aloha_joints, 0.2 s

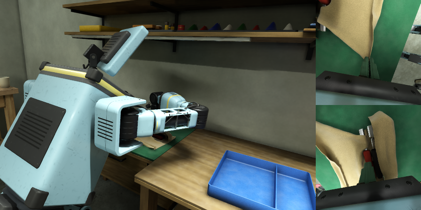R joints 119 29 -86 103 88 -89 -11, 502 -90 40, 1 6 -100, 100 -9 1, 0. L joints 118 28 -88 122 87 -90 1, 392 65 31, -1 -5 -100, -100 6 0, 2. Torso joints 320. Base. Camera -428 -712 513, 81 53 -27, 56 -83 5
[2.057, 0.494, -1.528, 2.136, 1.511, -1.563, 0.013, 0.02, 2.080, 0.512, -1.506, 1.797, 1.529, -1.553, -0.198, 0.00, 0.320, 0.000, 0.000, 0.000]

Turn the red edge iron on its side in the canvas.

[2.057, 0.494, -1.528, 2.136, 1.511, -1.563, 0.013, 0.05, 2.071, 0.512, -1.509, 1.797, 1.520, -1.546, -0.199, 0.00, 0.320, 0.000, 0.000, 0.000]
